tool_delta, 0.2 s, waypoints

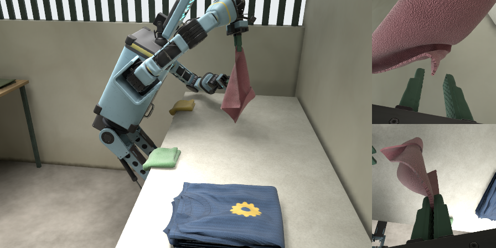R 249 300 1516, 10 95 -29, 44 -30 -84, 3. L 272 512 1631, 47 -17 -87, 63 75 19, 28. Base. Camera 1540, 0 41 91, 100 0 0

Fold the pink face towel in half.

R500500500500500500497 B500500500
